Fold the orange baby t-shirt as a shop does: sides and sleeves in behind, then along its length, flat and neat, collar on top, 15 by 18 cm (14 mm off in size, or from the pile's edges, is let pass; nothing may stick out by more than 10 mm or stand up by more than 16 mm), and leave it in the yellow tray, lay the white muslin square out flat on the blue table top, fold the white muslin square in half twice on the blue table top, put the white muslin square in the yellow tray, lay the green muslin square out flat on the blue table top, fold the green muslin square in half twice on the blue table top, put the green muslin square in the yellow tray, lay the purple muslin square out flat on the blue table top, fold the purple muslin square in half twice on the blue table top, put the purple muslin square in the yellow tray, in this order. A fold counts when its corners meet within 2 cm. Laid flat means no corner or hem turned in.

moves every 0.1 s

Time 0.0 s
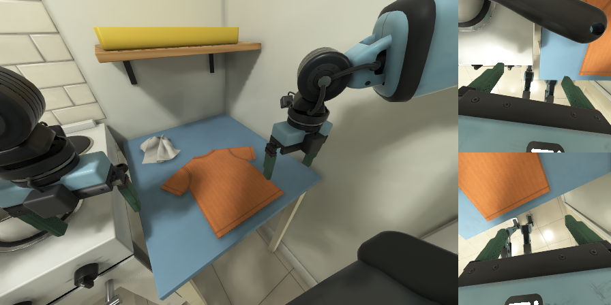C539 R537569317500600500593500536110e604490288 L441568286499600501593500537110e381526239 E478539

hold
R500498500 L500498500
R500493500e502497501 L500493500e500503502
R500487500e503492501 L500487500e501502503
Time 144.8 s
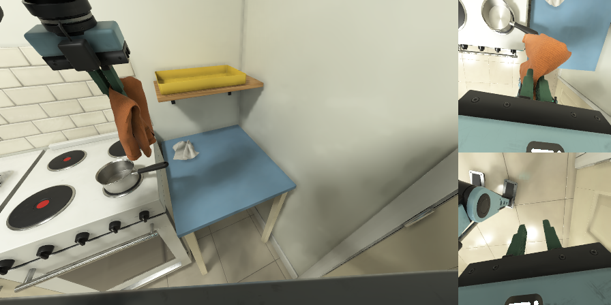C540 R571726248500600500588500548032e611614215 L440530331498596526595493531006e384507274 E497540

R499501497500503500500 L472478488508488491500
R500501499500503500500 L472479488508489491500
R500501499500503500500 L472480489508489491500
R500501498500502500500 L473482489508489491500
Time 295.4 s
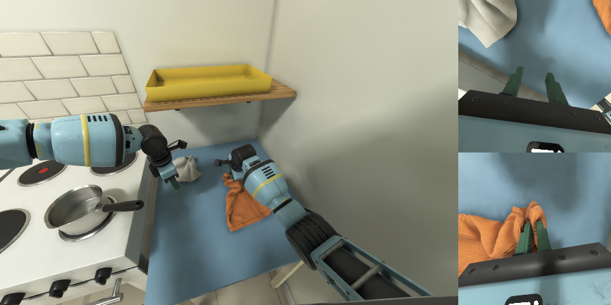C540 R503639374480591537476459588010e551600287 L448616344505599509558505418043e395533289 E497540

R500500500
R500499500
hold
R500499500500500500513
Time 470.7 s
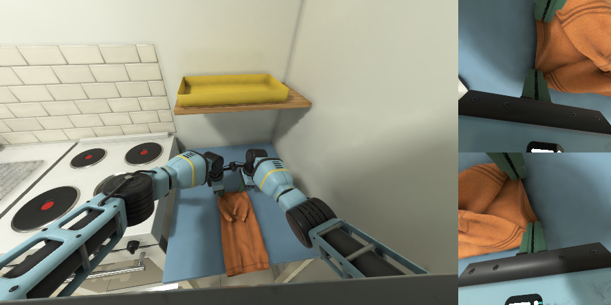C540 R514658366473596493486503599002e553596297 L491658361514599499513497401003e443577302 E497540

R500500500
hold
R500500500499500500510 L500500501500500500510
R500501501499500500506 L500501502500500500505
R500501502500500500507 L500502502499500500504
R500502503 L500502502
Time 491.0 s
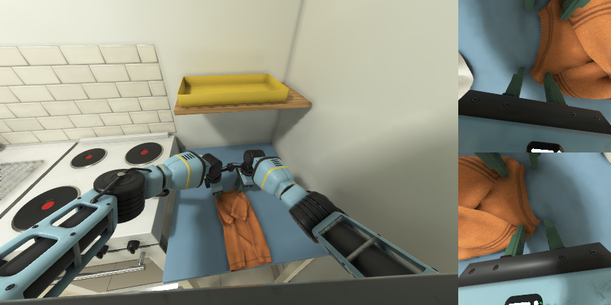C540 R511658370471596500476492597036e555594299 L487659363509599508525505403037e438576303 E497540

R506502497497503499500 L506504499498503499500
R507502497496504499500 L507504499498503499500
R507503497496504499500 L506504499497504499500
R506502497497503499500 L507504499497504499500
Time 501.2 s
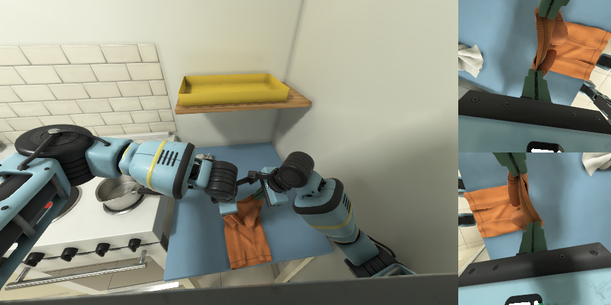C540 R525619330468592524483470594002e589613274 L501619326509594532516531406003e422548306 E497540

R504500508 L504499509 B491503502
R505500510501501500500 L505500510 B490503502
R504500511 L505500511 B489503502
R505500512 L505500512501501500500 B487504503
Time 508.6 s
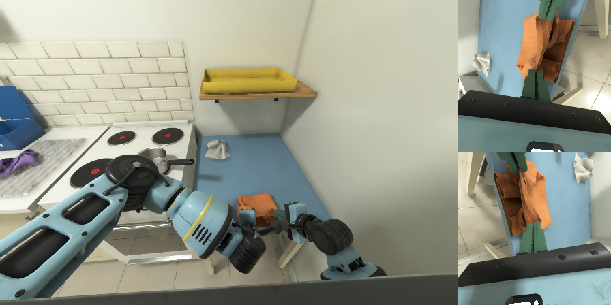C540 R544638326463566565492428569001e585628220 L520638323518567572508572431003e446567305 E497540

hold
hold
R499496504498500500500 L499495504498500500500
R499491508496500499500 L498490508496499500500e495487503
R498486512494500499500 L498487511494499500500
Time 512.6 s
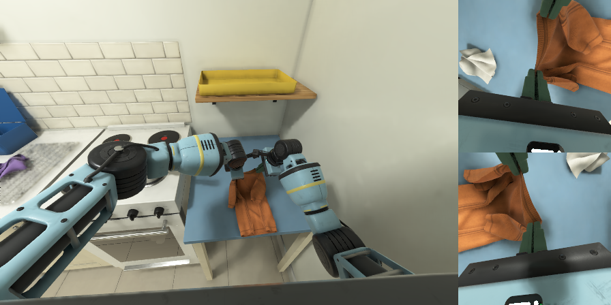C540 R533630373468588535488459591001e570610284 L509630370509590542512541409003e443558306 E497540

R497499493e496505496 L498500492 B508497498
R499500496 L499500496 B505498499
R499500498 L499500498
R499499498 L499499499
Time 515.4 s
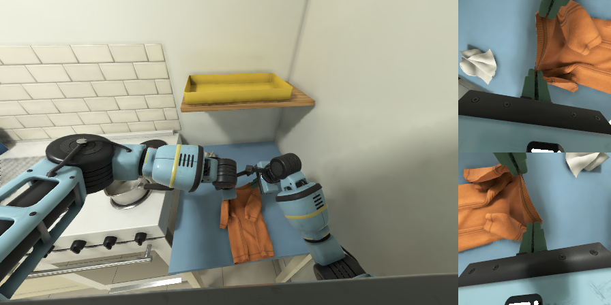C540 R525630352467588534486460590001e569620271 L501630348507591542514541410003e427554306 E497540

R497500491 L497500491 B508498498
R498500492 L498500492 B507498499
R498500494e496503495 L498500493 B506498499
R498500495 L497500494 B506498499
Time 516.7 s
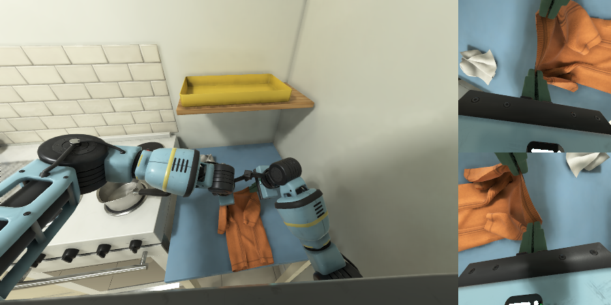C540 R523630347466588534485459590001e568622267 L499630342507590542515541410003e424554306 E497540

L500500500500500500500
hold
hold
hold
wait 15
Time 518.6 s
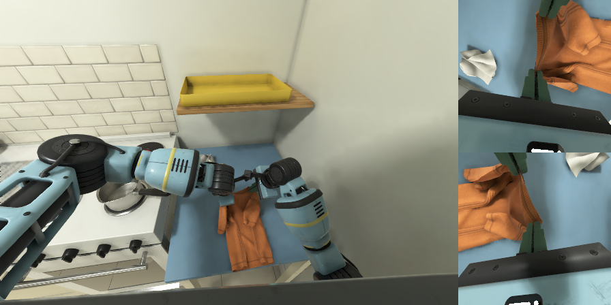C540 R523630347466588534485459590001e568622267 L499630342507590542515541410003e424554306 E497540

R499503503498500500500 L499503503498500500500
R498505505495500499500 L498505506495500499500
R497508508493501499500 L498508508493501498500
R497510509492501499500 L497509510492501498500
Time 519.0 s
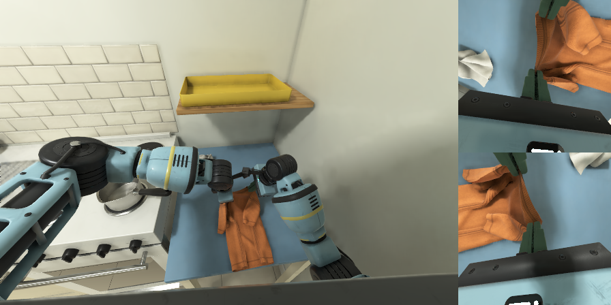C540 R522633349467590528486466593001e567620271 L498633345509593535515534407003e424555306 E497540

R497512510491500498500 L497512511491501499500
R496513511491500498500 L497513512491501499500
R496515512491501499500 L497515513491500498500
R497516513491501499500 L497516514491500498500
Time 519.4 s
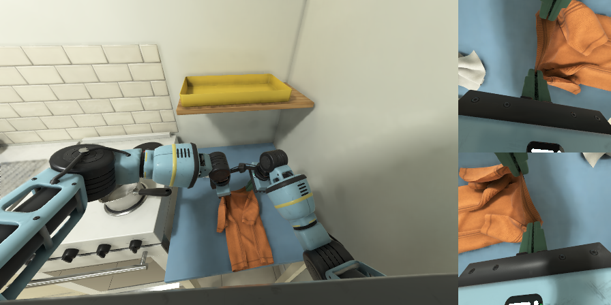C540 R521638353469594517485478596001e564616278 L497638350511597524515522404003e425560306 E497540

R497517514492500499500 L497518514491500499500
R497518514492500499500 L497518514492500499500
R498519513493500499500 L497519513493500499500
R498519512494500499500 L497520513494500499500
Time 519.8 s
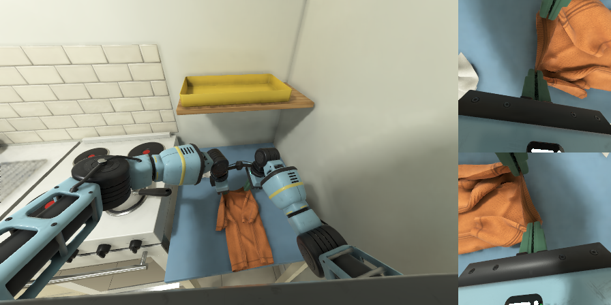C540 R520647360471596504485491599001e560610285 L496647356513599510515508401003e431567305 E497540

R499519510495500499500 L498520510495500499500
R499518508495500499500 L499518508495500499500
R499517505496500499500 L499516506496500499500
R499515504496500499500 L499516504496500500500
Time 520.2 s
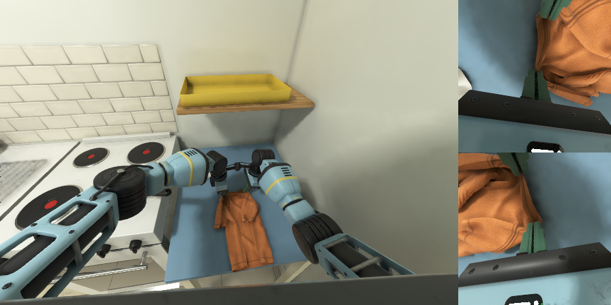C540 R519655363472596497485499599001e557605291 L495654360514599503515501401003e439573303 E497540

R500513503497500499500 L500514503497500500500
R500510502498500499500 L500511503498500500500
R500506501
L500502500
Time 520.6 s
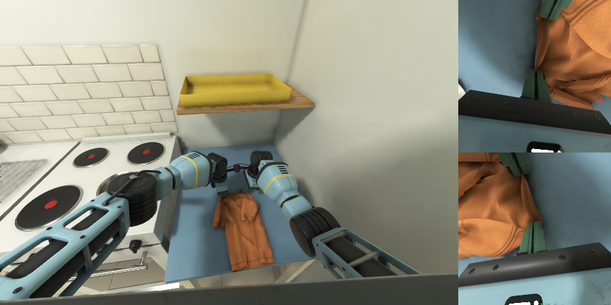C540 R519658364473596494485502599001e555602293 L495658361514599500515498401003e445577302 E497540

hold
hold
hold
R500500502 L500500502
R500500504501500500500 L499499503501500500500
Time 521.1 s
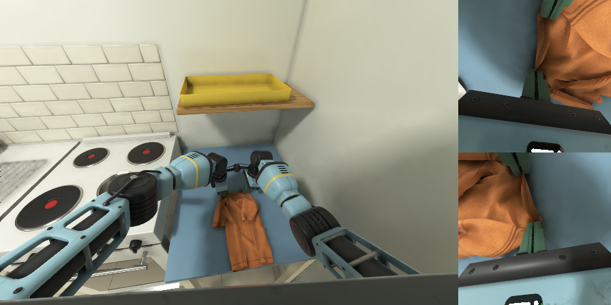C540 R519658365473596495485501599001e555601293 L495658361514599501515499401003e446577302 E497540

R500499505502500501500 L499499504502500500500
R500499506503500501500 L498499506502500499500
R500499507503500500500 L498499506502500499500
R500499507503500500500 L499499506502500500500
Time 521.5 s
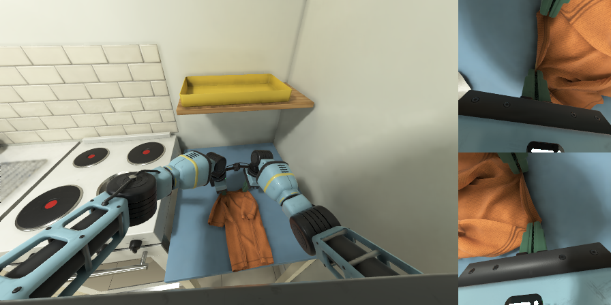C540 R519658367473596499485497599001e555601294 L494658363515599504515502401003e445577302 E497540

R500499506 L499499505502500500500
R500500504502500501500 L499499504
hold
hold
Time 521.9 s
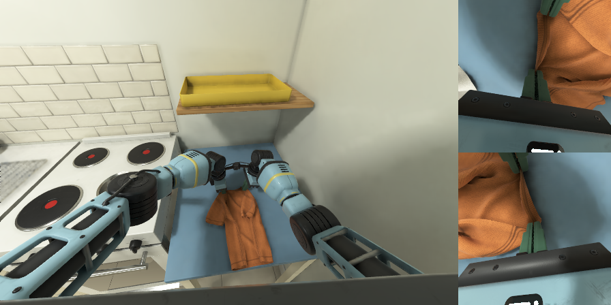C540 R519658369472596501485495599001e556601294 L494657365515599505515503401003e445577302 E497540

hold
hold
R500500500500500499510 L500500500501500500510
R500500500500500499505 L500500500501500500504
R500500501500500500505 L500500501
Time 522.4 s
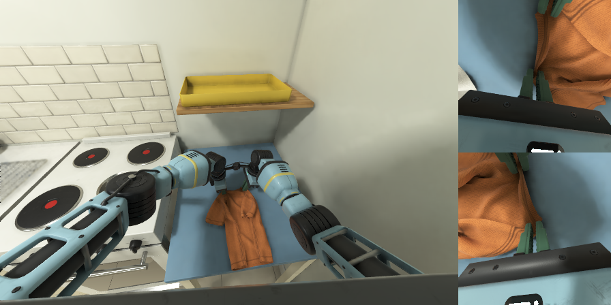C540 R519658369472596501485495599005e556601294 L494658365515599506515504401004e445577302 E497540

L500501501
R500501500500500500505 L500501500499500500507
R500501500 L500501500
hold
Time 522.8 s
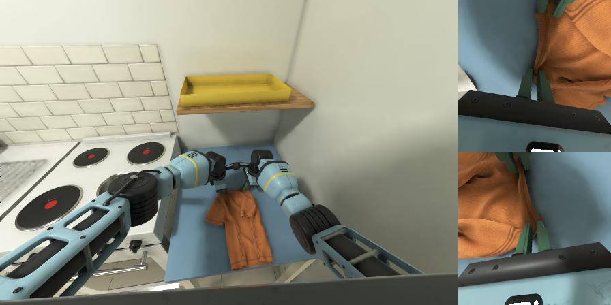C540 R519658369472596501485495599011e555600294 L494658365515599505515503401011e446577302 E497540

hold
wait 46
R500500500500500500503 L500500501500500500503
hold
R500501501500500500504 L500500500500500500507
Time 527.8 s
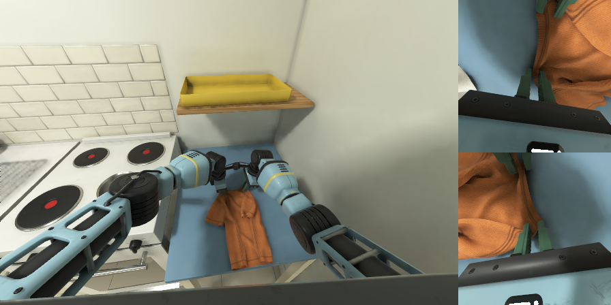C540 R519658369472596501485495599014e555600294 L494658365515599505515503401014e446577302 E497540

hold
hold
R499497500 L500499501
R500495500500500500505 L500496501500500500504
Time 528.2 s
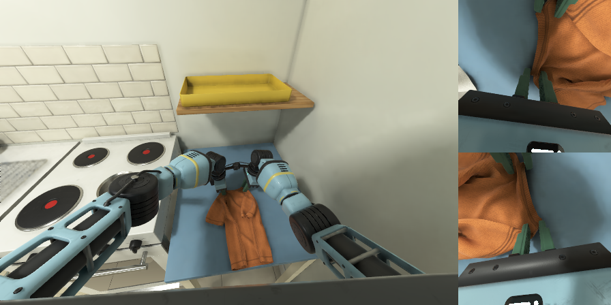C540 R519658369472596501485495599018e555600295 L494658365515599505515503401018e446577302 E497540

R500492500 L500492500
R500490500 L500490500
R500487500 L500487500e491489505
R501486500 L499486500500500500503e491488505
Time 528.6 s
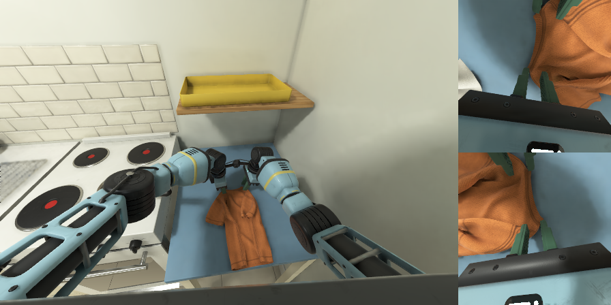C540 R519653369472596501485495599023e556600294 L494654365515599505515503401022e444574303 E497540

R500488500500501500500 L499486500501500500500
R500489499500502500500 L499486499501500500500
R501491495500505499500 L495487499502500501500
R502490493501509497500 L493486499504500502503
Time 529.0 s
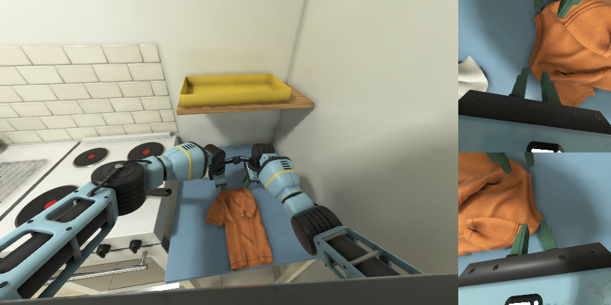C540 R519648368473596502489495599023e557602293 L493648365514599507515505401025e438570304 E497540

R502490491502513496500 L490485499506500503500
R503491489502515496500 L488484498507501503500
R503492487502516496500 L487484497506501503500
R503493487501517496500 L487485498506500503500
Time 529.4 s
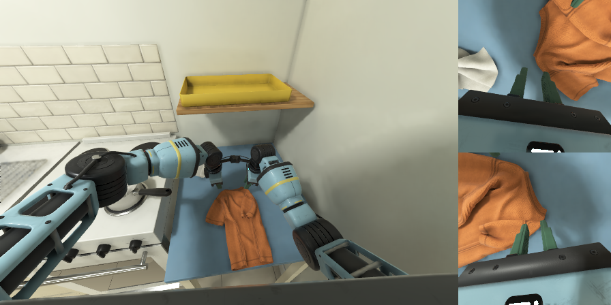C540 R520644364480597510510492599023e557608287 L488641364510598517514515402028e429564306 E497540

R503495487501517496500e493512485 L488486498505500502500
R503497488501517497500 L488486498503501501500
R501499488500516498500 L489486499e488487500
R501501488499515498500 L489486500
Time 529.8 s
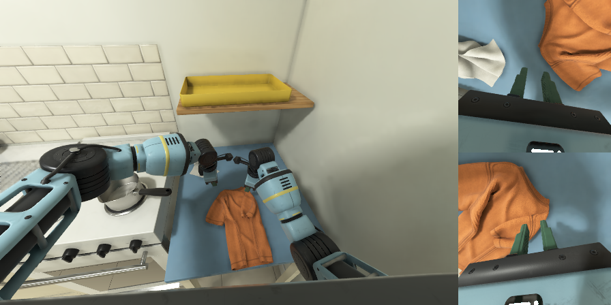C540 R521643358487598516534489593023e555613281 L483635363508597522513521403028e422558305 E497540

R500501489499514498500 L490485500
R499500489499514499500 L489485500
R498500488498514499500 L489486500
R498501488497515499500 L488486501
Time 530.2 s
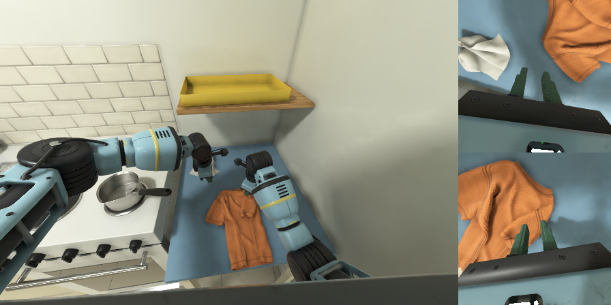C540 R521643353492598516553490584023e552616277 L478629363508597522513521403028e417554305 E497540

R498501489497515499500 L490486501
R498502489497514500503 L491488501
R497501489497514500500 L492490501
R497501489497514500500 L493491501
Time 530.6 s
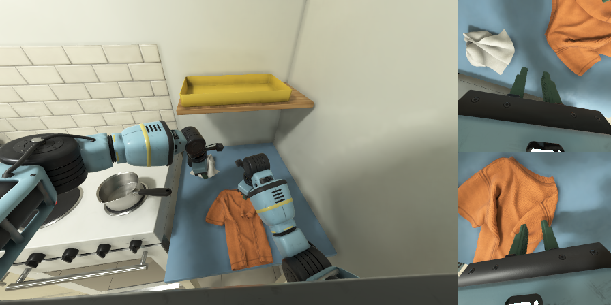C540 R520644348496599513570494571026e548617274 L474623364508597522513521403028e413551304 E497540

R497502489498514500500 L494493501
R498502489498514499500 L496495501
R498501490498514499500
R498501491498514500500e496502494 L499499500
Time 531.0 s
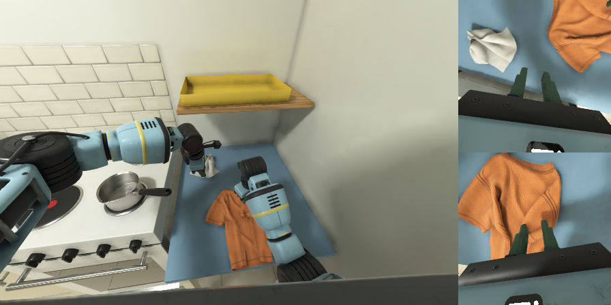C540 R519644344499599511583495555026e544618270 L473621364508597522512521403028e411550303 E497540

R498502492499514501500e502503496
R498502492500513500500e501503495
R498502492499512500500e501503495
R498502492499512501500e503503496
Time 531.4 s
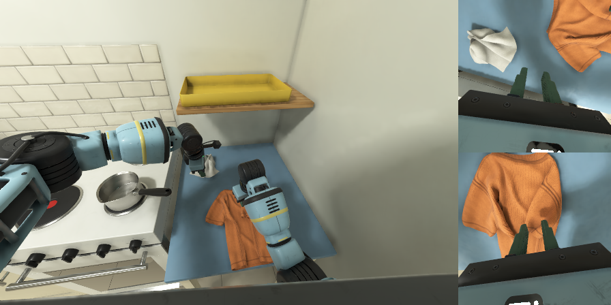C540 R518645341500600510592496539026e544619268 L472621364508597522512521403028e411550303 E497540

R499503493500512501500e503503495
R499503494500512501500e503503495
R498502494500511502500e504503497
R498503493500510502500e502503495
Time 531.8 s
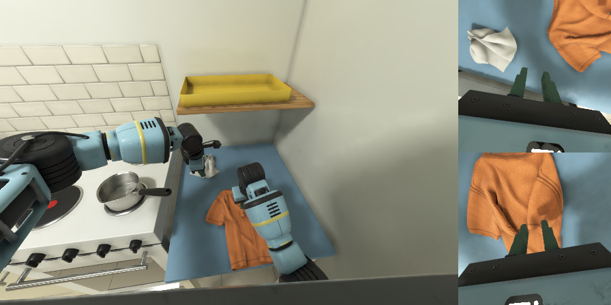C540 R518646337499600509598499521026e546621267 L472621364508597522513521403028e411550303 E497540

R498502494500510501500e498502494
R498502495500510501500e500502496
R498503495500509501500e503503497
R499503496500508501503e503502497
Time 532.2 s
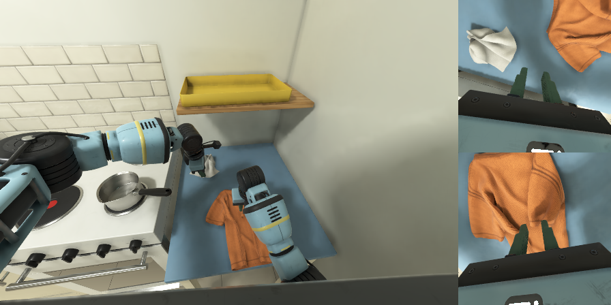C540 R517647335499600510600500506026e547622264 L472621364508597521513520403028e411550303 E497540

R499502497500508501500e500501496
R499502496500507501500
R499502496500506501500
R499501498501506501500e502502498
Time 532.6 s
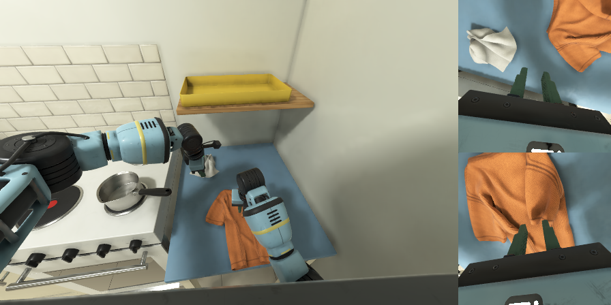C540 R517648334499600510600502497029e546623263 L472621364508597522513520403028e411550303 E497540

R499501499
hold
hold
hold
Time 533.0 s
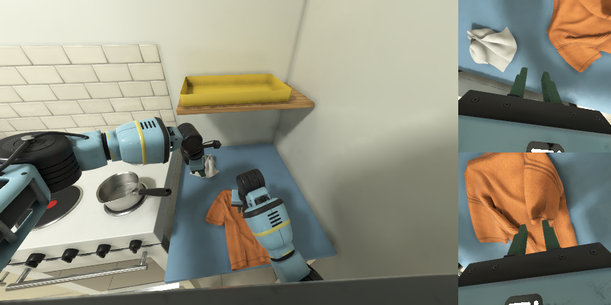C540 R516648333498599511600502492029e547623262 L472621364508597522513521403028e411550303 E497540

hold
Re514499508
Re528498515
R501500501e533496518
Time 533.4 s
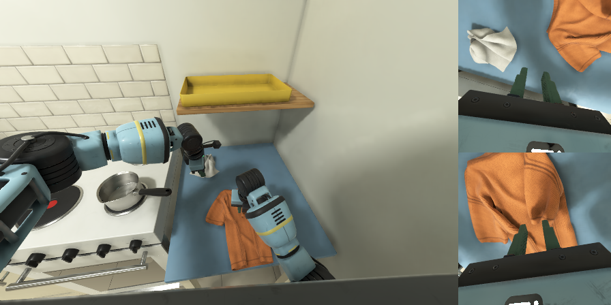C540 R516648333499599511600502492029e553623265 L472621364508597522513521403028e411550303 E497540

Re532493519
Re531491519
Re530488520
R500500500e529486520
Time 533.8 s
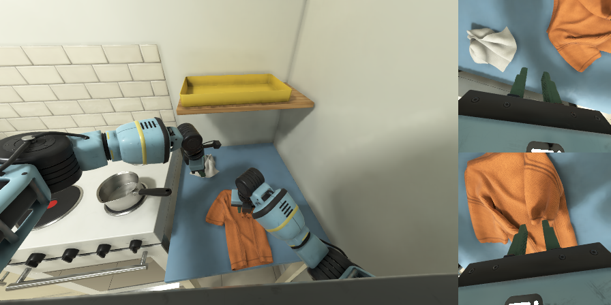C540 R516648333499599511600502493029e566619273 L472621364508597522513521403028e411550303 E497540

Re527484521
Re521487516
L500500500
R500499500
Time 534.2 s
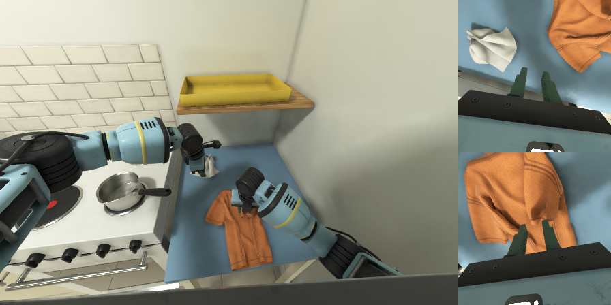C540 R516648333499599510600502493029e574614280 L472621364508597522513520403028e411550303 E497540

hold
hold
R499503502
R499505504500499500500
R498507506
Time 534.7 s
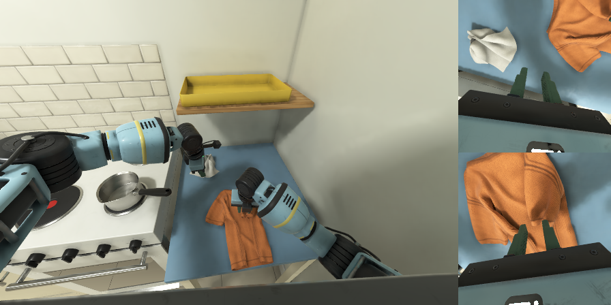C540 R516649334499599510600502493029e574614280 L472621364508597522513521403028e411550303 E497540

R498509506500498500500
R498512504
R499512503
R499512502
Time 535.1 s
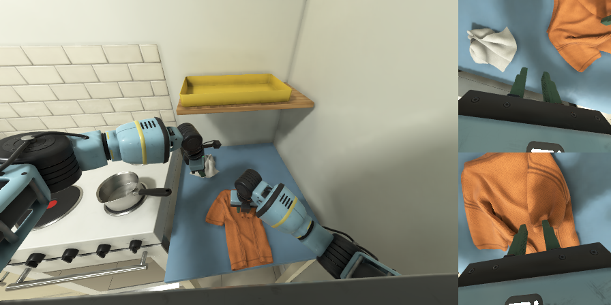C540 R515654336498599510600502495029e573614280 L472621364508597522513521403028e411550303 E497540

R500512501
R500510500
R500508500
hold
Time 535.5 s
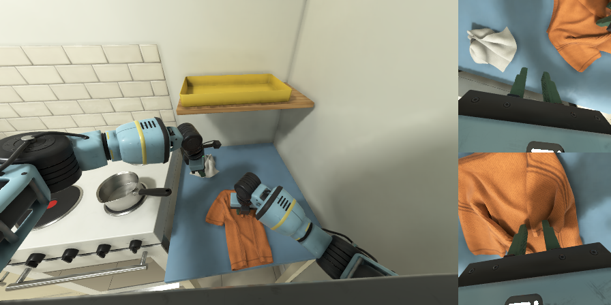C540 R515658336498599510600502495029e572615279 L472621364508597522513521403028e411550303 E497540

hold
hold
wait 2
R501501500500500500493
hold
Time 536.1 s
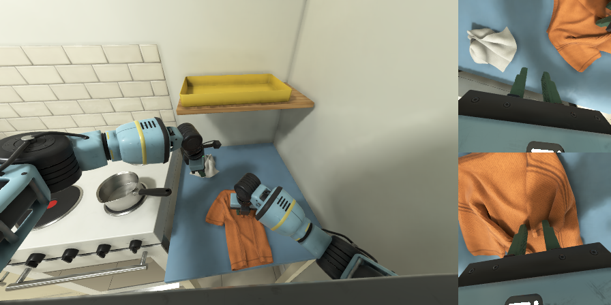C540 R515658336499599510600502495024e572615279 L472621364508597522513521403028e411550303 E497540

R500500500
hold
R499500501500500500494
hold
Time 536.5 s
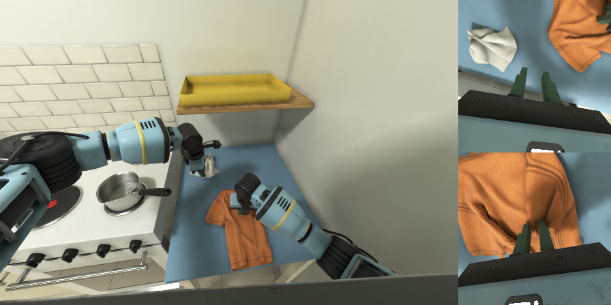C540 R515658336499599510600502495016e572615279 L472621364508597522513521403028e411550303 E497540

R500500500
hold
R500500500500500500494
R500500500
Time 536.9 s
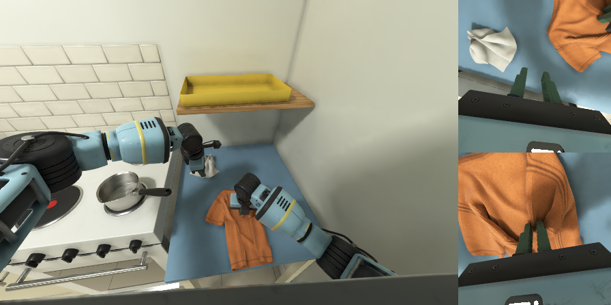C540 R515658336499599510600502495010e572615279 L472621364508597522513521403028e411550303 E497540

hold
hold
R500500500500500500497
hold
R500500500500500500504
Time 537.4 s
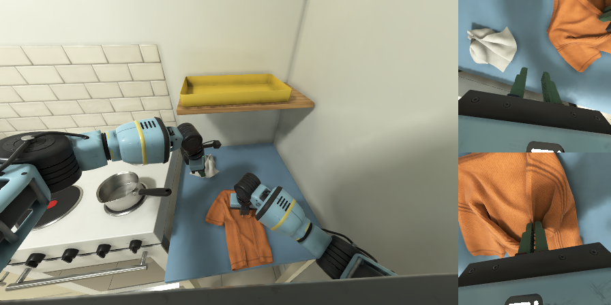C540 R515658336499599510600502495004e572615279 L472621364508597522513521403028e411550303 E497540

hold
R500501500500500500495
hold
R500500500
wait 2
